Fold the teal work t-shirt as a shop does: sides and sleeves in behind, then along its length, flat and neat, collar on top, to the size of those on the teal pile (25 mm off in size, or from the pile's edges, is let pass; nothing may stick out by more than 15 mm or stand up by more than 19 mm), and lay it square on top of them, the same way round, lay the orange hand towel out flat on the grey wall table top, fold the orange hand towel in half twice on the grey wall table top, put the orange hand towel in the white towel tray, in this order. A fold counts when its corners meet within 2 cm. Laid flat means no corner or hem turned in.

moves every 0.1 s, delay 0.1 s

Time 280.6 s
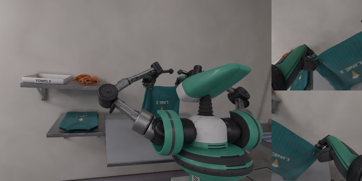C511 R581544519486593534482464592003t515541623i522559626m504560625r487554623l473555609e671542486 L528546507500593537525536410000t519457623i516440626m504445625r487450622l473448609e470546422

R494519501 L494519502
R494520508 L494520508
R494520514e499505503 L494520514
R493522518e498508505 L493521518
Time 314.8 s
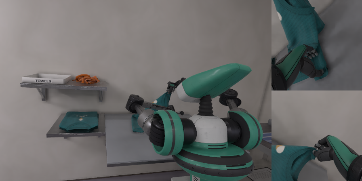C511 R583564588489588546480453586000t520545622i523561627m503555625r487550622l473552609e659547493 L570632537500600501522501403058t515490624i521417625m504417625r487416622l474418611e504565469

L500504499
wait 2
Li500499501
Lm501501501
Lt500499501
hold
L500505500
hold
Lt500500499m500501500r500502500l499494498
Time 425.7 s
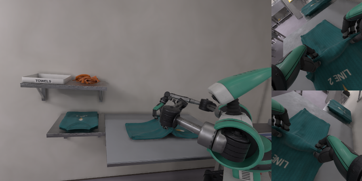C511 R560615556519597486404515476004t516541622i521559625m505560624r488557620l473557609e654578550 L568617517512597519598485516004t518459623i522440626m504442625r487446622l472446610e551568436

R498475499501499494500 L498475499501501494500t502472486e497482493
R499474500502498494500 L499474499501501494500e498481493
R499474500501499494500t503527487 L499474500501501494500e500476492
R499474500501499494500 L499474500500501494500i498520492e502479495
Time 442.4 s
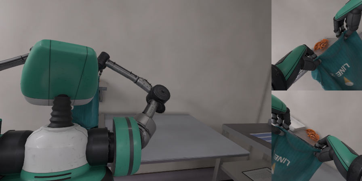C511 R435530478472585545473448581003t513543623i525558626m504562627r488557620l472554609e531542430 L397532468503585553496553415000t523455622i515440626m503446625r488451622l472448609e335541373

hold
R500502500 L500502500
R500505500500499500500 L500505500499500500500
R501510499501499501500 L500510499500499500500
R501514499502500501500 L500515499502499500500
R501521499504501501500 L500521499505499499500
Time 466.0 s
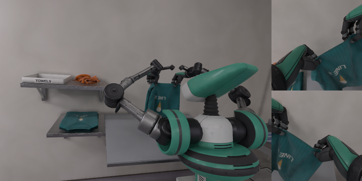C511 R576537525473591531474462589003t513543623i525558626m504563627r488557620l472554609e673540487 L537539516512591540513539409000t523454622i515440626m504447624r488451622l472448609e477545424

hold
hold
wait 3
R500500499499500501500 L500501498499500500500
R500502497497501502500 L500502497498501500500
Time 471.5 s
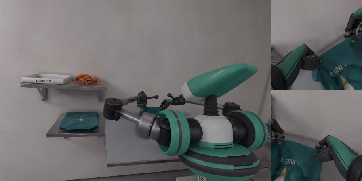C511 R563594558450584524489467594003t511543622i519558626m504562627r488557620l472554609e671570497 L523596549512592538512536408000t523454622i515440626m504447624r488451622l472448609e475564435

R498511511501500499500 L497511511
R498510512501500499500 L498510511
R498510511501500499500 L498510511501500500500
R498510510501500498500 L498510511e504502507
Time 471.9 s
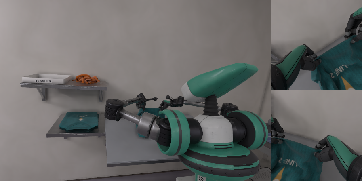C511 R562599562452584525488466593003t511543622i519558626m504562627r488557620l472554609e669572498 L522601553512592538512537408000t523454622i515440626m504447624r488451622l472448609e477566438

R498510510 L498510511e505501508
R497510511501500499500 L498510511501499500500e505502508
R498511511501500499500 L498511510
R498511511502500498500 L498511510
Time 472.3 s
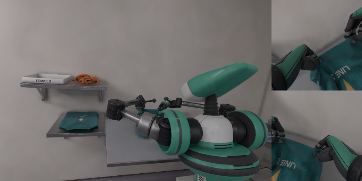C511 R561603567453585526487465593003t511543622i519558626m504562627r488557620l472554609e666573499 L521605558512591539512538408000t523454622i515440626m504447624r488451622l472448609e478567441

R498510511 L497510511501500500500
R498509510502500498500 L497510511
R498510510502500498500 L498510511501500500500
R497510510502500497500 L498510511
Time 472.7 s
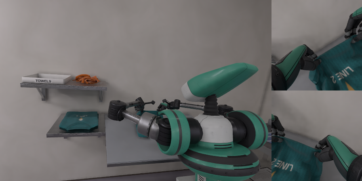C511 R560607571456585528486463592003t511543622i519558626m504562627r488557620l472554609e663575499 L520610562512591540512538408000t523454622i515440626m504447624r488451622l472448609e480569444

R497510511501500497500 L498510511501500500500
R497509511502499497500 L498510510
R498510510502499497500e491500502 L498509510502499500500
R498510510502500497500 L499510510
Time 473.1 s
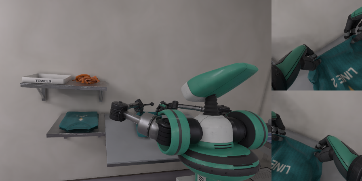C511 R559612576459586529484462591003t511543622i519558626m504562627r488557620l472554609e659577500 L519614567512591541512539409000t523454622i515440626m504447624r488451622l472448609e482571447

R497509511502500497500 L498510511
R497510511502499496500 L498509511501500500500
R497509510503499496500 L498510511e507503508
R498508510503500496500 L498510511502500500500e507503508
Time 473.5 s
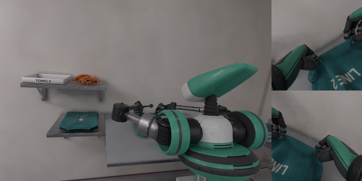C511 R558616581463588531481460590003t511543622i519559626m504562627r488557620l472554609e654577501 L518618571512590542512541410000t523454622i515440626m504447624r488451622l472448609e485574450

R497509510503500496500 L498509511
R498509510503499496500 L498509510
R497508508502499496500 L499508509501499500500
R499506507502500497500 L499507507
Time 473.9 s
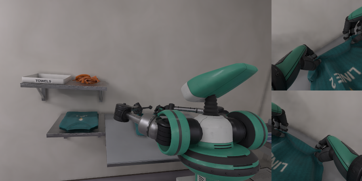C511 R557620585468588534478458588003t511543622i519559626m504562627r488557620l472554609e650579501 L517622576512589543512542410000t523454622i515440626m504447624r488451622l472448609e488575454

R499504505 L499504504
R500502503501500499500 L499501503501500500500
R499500501
hold
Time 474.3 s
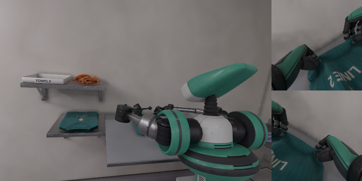C511 R556622587470589535477457587003t511543622i519559626m504562627r488557620l472554609e647580501 L517624578511589544513543411000t523454622i515440626m504447624r488451622l472448609e489577455

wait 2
Rt507525488i500481493r500499500 Lt496478489i504521492m501507497r500499500
Rt505514495i501488496m501490497r500499501l500502500 Lt494490496i504517495m501503499r500497500l500497500
Rt504496501i502499499m500497499r500504501l500506500 Lt492507501i504506498m500495500r500490500l500490500
Rt504490502i502503500m500499499r500505501 Lt491514502i503500499m500492500r500490500l500491500
Rt503490501i500503499m500500498r500505501l500507500 Lt490514502i503499499m500492500r500492500
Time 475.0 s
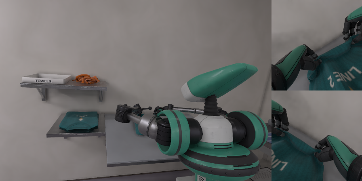C511 R556622587470589536477457587004t512541623i521558626m504562627r488557621l473556609e647580501 L517624578511589545513543411000t524456623i518440627m504445625r488447621l472445609e489577455

Rt502491501i500503500l500505500 Lt493510501i503496500r500495500l500495500
Rt501496500 Lt498503501i502498500m500499501
Rt500499500i500501500 Lt501499500m500501500
Rt499496500i500505500m500505501r500505500l500506500 Lt502503500i499495500m500496500r500494500l500494500
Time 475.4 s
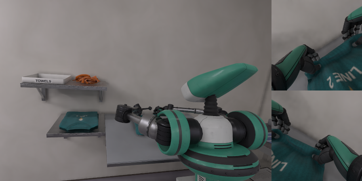C511 R556622587470589536477457587017t516530625i521562626m504561625r487562622l472563609e647580501 L517624578511589545513543411017t513470625i522439625m504438625r488438621l472437610e489577455

Rt499495500i500506500m500507500r500507500l500507500 L500499500t502505500i499493500m500493500r500493500l500493500
R500498499t500496500i500505500m500505500r500505500 L500498500t501504500i499496500m500496500r500496500l500496500
R500497499t500493500i500507500m500508500r500508500l500508500 L500497499t500507500i500493500m500493500r500494500l500493500
R501491499499501499500t500497500i500503500m500503500r500503500l500503500 L499492498499500500500t500503500i500497500m500497500r500497500l500497500
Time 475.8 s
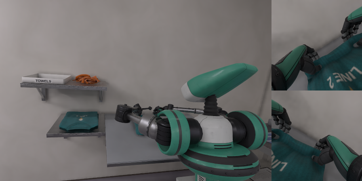C511 R556621587470589536477457587026t515526624i521567626m504567625r487568622l472570609e647580501 L517624578511589545513543411025t515473625i521433625m504433625r488432621l472430610e489577455

R501482498496502497500t500492500i500507500m500508500r500507499l500507500 L498484496497499501500t500508500i500492500m500492500r500492500l500492500
R501472496494504495500t500497500i500502500m500502500r500502499l500502500e493477500 L497474494495498503500t500502500i500498500m500498500r500498500l500498500
R502466493492506494500t500492500i500507500m500507500r500507500l500507500 L495468491493497504500t500507500i500493500m500493500r500493500l501493500
R503471490491508494500t500497500i500503500m500502500r500503500l500502500 L493469489492497504500t500503500i500498500m500498500r500498500l501498500
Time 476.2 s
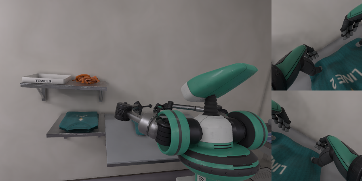C511 R556615586474591532478462590039t515520625i521574626m504574625r487574621l472576609e646575501 L516618576509591541513540409038t515479625i521426625m504426625r488426622l472424610e489573455

R503483488492509494500t500493500i500508500m500507500r500508500l500507500 L494477487493497503500t500508500i500493500m500493500r500492500l500493500
R505493486493510495500t500498500i500503500m500502500r500502500l500502500 L494484486494498503500t500503500i500498500m500498500r500498500l500498499
R507497482493511495500t500493500i500507500m500507500r500507500l500507500 L492487485494499503500t500507500i500493500m500493500r500493500l500493499
R508498477493513496500m500505500 L492487482494499502500t500506500i500494500m500494500r500495500l500494500
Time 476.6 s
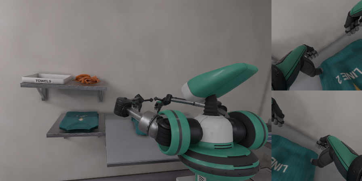C511 R559608581485596525487473595051t515514625i521580626m504580625r487581621l472582609e642569500 L514609571504594533516532407049t515485625i521421625m504421626r488420622l472418610e487566452

R509498473493515496500e498489498 L492488479495499502500r500495500l500495500
R510498471493516497500t500497500m500502500r500502500l500502500 L491490477495499502500t500502500i500498500m500498500
R511498469493517497500 L491491476495499502500t500501500i500499500m500499500e490490485
R511500467493518497500 L491492475495499502500r500499500l500499500
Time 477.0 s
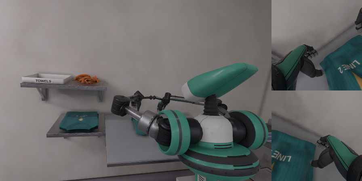C511 R563607571494598517505483598060t515509625i521584626m504584625r487585622l472587609e642565500 L510604563501597526516525405060t515491625i521416625m504415625r488415622l472413609e484562447

R512499466494518498500 L492492474496499502500
R511499465494517498500 L492493473496499502500
R511499466495516498500 L492492474496499501500
R510499467495515498500e499495499 L493493474495500501500
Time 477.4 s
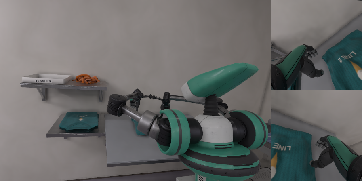C511 R568607557499599510529491595062t515508625i521585626m504585625r487586622l472588609e642563500 L507601552498598520517520404061t515491625i521415626m504415625r487414622l472412609e479560440

R509499468496514499500e501494499 L494492474496500500500
R508500470497512499500 L495492475496500500500
R506502472499510500500 L495492476497500500500
R505506474499509500500e500494499 L496492476497501500500e492496482
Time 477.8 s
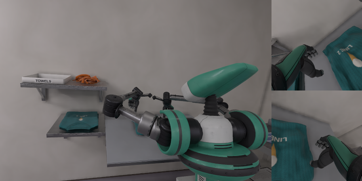C511 R572607544502600505546495589062t515508625i521585626m504585625r487586622l472588609e642561499 L505599541498599515517515403061t515491625i521415626m504415625r487414622l472412609e475560433

R504511475499509500500e499491498 L497493476497501500500
R503514475499508500500e498488497 L498492476497502500500
R503517476499507500500e497492498 L498493476497502500500
R503518479499506500500e496492498 L498493478498502500500
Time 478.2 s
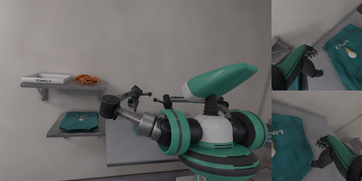C511 R574611534502600504557496582062t515508625i521585626m504585625r487586622l472588609e642558499 L504596531498599512516512402061t515491625i521415626m504415625r487414622l472412609e472559425

R502516483499504500500e497496499 L499495481499502500500
R501512487500503500500e497497499 L500496486499502500500
R500507492e498501500 L500497491
R500504495 L500499495
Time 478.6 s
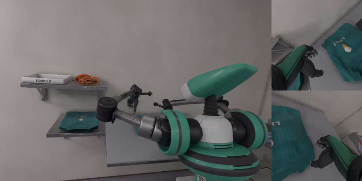C511 R575618527502600503562496578062t515508625i521585626m504585625r487586622l472588609e641556498 L503593524498599510513510401061t515491625i521415626m504415625r487414622l472412609e470560419

hold
L500499500
hold
hold
hold
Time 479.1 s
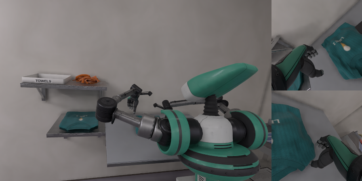C511 R575619525502600503562496578062t515508625i521585626m504585625r487586622l472588609e641557498 L504593522498600510513510401061t515491625i521415626m504415625r487414622l472412609e470560418

hold
hold
L501500500
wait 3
R500502499500503500500
R499505498500506500500r500499500l500499500
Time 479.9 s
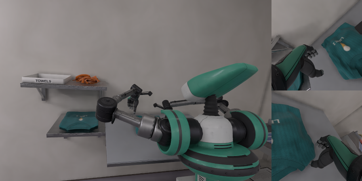C511 R575619525502600503562496578062t515508625i521585626m504585625r487586622l472588609e641557498 L504593522498600510513510401061t515491625i521415626m504415625r487414622l472412609e470560418

R497510496500510500500t501505500i500498500m500499500
R495514495500513499500t500502500i500499500
R495515496500515499500t500503500i500498500r500499500l500499500e480505498
R496515496500515500500t500499500i500500499e480501497
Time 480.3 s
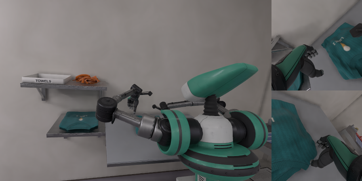C511 R573623524503600503573496568058t515511625i521583626m504584625r487585622l472587609e637560499 L504593522498600510513510401061t515491625i521415626m504415625r487414622l472412609e470560418

R496511497500512500500i500500499e485500497
R498508497500508500500i500501500e490504499
R499503499e496503500
R500501500e499501500
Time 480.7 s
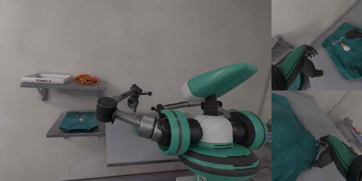C511 R572628523504600502583496556059t515510625i521584625m504584625r487584622l472586610e630561497 L504593522498600510513510401061t515491625i521415626m504415625r487414622l472412609e470560418

hold
hold
hold
hold
R500502500
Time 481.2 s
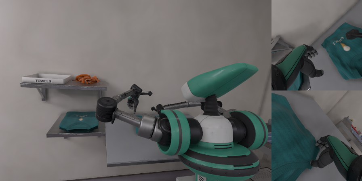C511 R572628523503600502583496556059t515510625i521584625m504584625r487584622l472586610e630561497 L504593522498600510513510401061t515491625i521415626m504415625r487414622l472412609e470560418

R501503499
R501504499
R500503500
R500504500
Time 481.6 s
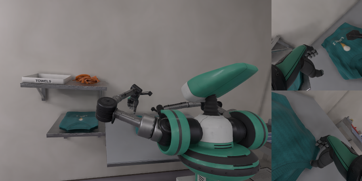C511 R572629523503600502583496556059t515510625i521584625m504584625r487584622l472586610e630562498 L504593522498600510513510401061t515491625i521415626m504415625r487414622l472412609e470560418

R500504500
R501504500
R500503500
R500503499
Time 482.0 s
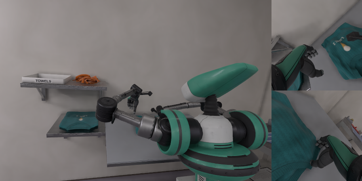C511 R572631523503600502583496556059t515510625i521584625m504584625r487584622l472586610e630562498 L504593522498600510513510401061t515491625i521415626m504415625r487414622l472412609e470560418

R500503499
hold
R500503500
hold
hold
Ri499499500
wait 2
Rt500499500
hold
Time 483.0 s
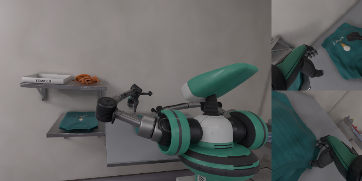C511 R572631523503600502583496556059t515510624i521584625m504584625r487584622l472586610e630563498 L504593522498600510513510401061t515491625i521415626m504415625r487414622l472412609e470560418

hold
Rt500501500i500499500r500495500l500495500
Rt501509500i500495500m500497500r500494500l500494500
Rt501518498i500491499m500495499
Rt502523497i500488499m500493499r500497500
Rt502527494i500484498m500491499r500495500l500496500
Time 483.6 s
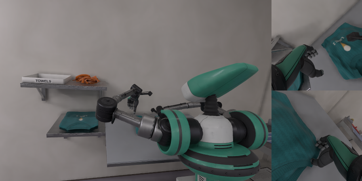C511 R572631523503600502583496556044t515521624i521579625m504580625r487579622l472580610e630563498 L504593522498600510513510401061t515491625i521415626m504415625r487414622l472412609e470560418

R500503500t501515497m500492500r500493500l500493500
Rt500505499i500491499m500493500r500492500l500492500
Rt499496502i500496500m500495500r500492500l500492500
Rt499495502i500498501m500498501
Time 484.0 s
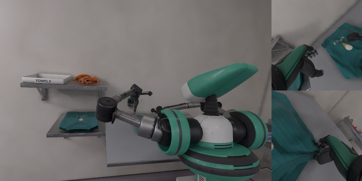C511 R572631523504600503583496556015t517538621i521567624m504570624r487571622l472573610e630563498 L504593522498600510513510401061t515491625i521415626m504415625r487414622l472412609e470560418

R500503499t499492502i500501501m500501501r500499500l500499500
Rt499492502i500504501r500500499l501500500
Rt499498501i500501500m500500501r500498500l500498500
Rt500507499i500498500m500498500r500497500
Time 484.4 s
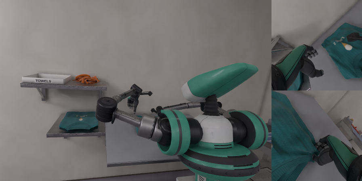C511 R572631523504600503583495556024t515530623i521567624m504569625r487568621l472570610e630563498 L504593522498600510513510401061t515491625i521415626m504415625r487414622l472412609e470560418

Rt501515496i500493499m500496499
Rt502517494i500492498m500495498l500498500
Rt501511497i500493499m500496499r500498500
R499502499t501511496i500492498m500496499r500498500l501498500
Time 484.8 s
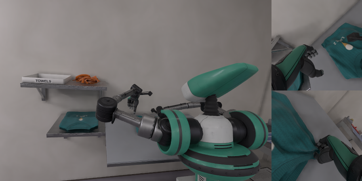C511 R573631523504600503583495556005t517544619i521563623m504565623r487565621l472567610e630563498 L504593522498600510513510401061t515491625i521415626m504415625r487414622l472412609e470560418

R499502499r500498500l500498500
Rt502515493i499489497m500494499r500497500l500497500
R500503500i499488497
Rt502516492i499487496m500495499l500498500
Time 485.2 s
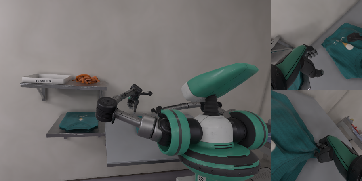C511 R572631523504600503583496556000t516546619i521562623m504561623r487562621l472564610e630563498 L504593522498600510513510401061t515491625i521415626m504415625r487414622l472412609e470560418

Rt502517492i500486496m501495499r500498500l500498500
Rt502518491r500498500l500498500
Ri500485495m501495498r500498500l500498500
Rt502519490i499484495m500494498r500497500l500498500
hold
Rl500498500
Rt502520490m500494498
Ri499484494r500499500
hold
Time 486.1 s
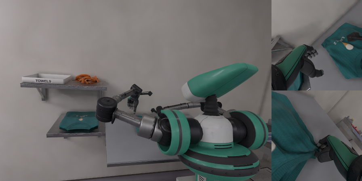C511 R572631523504600503583495556000t516546620i520561625m504559624r487557622l472559610e630563498 L504593522498600510513510401061t515491625i521415626m504415625r487414622l472412609e470560418

Rt503521489i500483494m500493497l501499500
R500503499t503521489i500483494r500499500
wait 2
Rr500499500l500499500
Ri499482494
Rm501493497
Ri499482493
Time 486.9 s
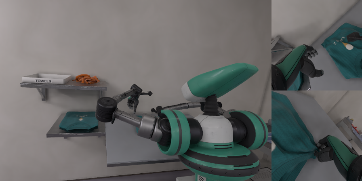C511 R572631523504600503583495556000t516546621i521561625m504558624r487555622l473557610e630563498 L504593522498600510513510401061t515491625i521415626m504415625r487414622l472412609e470560418

Rt503522488m501492497
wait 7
R500501500
R500497500
R500490501499498500500
R500482503500497499500
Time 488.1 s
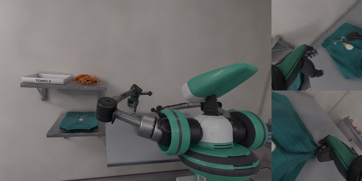C511 R572630523504600502583496556000t516546621i520560625m504558624r487555622l473557610e630563498 L504593522498600510513510401061t515491625i521415626m504415625r487414622l472412609e470560418

R500474505500496499500
R500470506501495499500e502477495
R500467508501493499500e502469492
R500467511501491498500 L501500499
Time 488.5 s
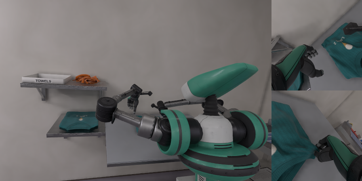C511 R572620525505600503579494561000t516546621i520560625m504558624r487555622l473557610e631557497 L504593522498600510513510401061t515491625i521415626m504415625r487414622l472412609e470560418

R501467513501489498500 L502500498
R501468515502488498500 L502500498
R501468516502488498500 L503500498
R502469517503488498500r500499500 L504500498
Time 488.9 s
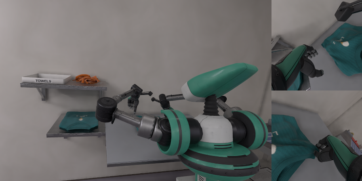C511 R573607531507600506568491572000t517546621i520561625m504558624r487555622l473557610e634548494 L504593522498600510513510401061t515491625i521415626m504415625r487414622l472412609e470560418

R502470518503488499500e510485495 L504500497
R502472519503487499500e510486495 L505500497
R502473519503487498500e510489496 L506500497500500499500
R502474519504488498500e510490496 L508501497
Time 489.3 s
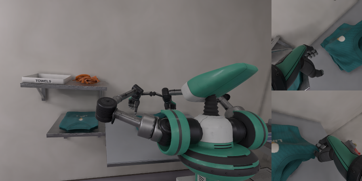C511 R573595538508599511554486583000t517546621i520561625m504558624r487554622l473557610e638542493 L506593521498600510513510401061t515491625i521415626m504415625r487414622l472412609e470560418

R503473521505488498500 L512502495499499500500
R504474522505488498500 L516504494499498500500
R505475523505487498500i500482493 L520505494499498500500
R505476524506487499500 L522506495499498500500
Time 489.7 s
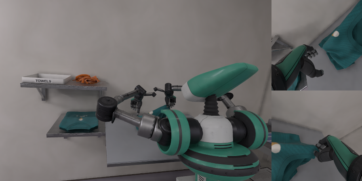C511 R574584547509598519539480590000t517546621i520561625m504558624r487554622l473557610e641539491 L511594519499600509515509401061t515491625i521415626m504415625r487414622l472412609e470560419

R506477524506487499500 L524507496499498500500
R507478524506488499500l500499500 L526507496499498499500
R507480525506488499500 L527507497498498499500
R507483525506488499500 L527508498498498500500
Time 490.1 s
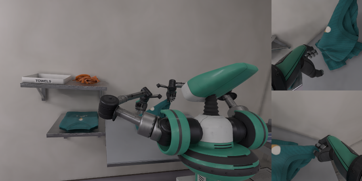C511 R576575557507596528522472593000t518547621i522560625m504557624r487554622l473557610e647538491 L521597518499600507517507402061t515491625i521415626m504415625r487414622l472412609e472558423

R507486525506488499500 L528509501498498500500
R508488524506488500500 L529509503e511491520
R509488525505488500500 L531510504499499499500
R510489525505489500500 L533511504498499499500
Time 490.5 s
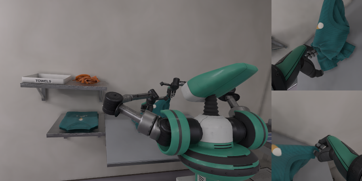C511 R579569568502593536506464593000t518547621i522560625m504557624r487554622l473556610e653539491 L532601519499600505520505402061t515491625i521415626m504415625r487414622l472412609e475556431

R510488525505489501500 L536512505
R511491525505489501500 L538513506498499500500
R512492525505489501500e513504500 L540514506498499500500e524495532
R512494524505490501500e512505500 L540514506498499499500e526495530
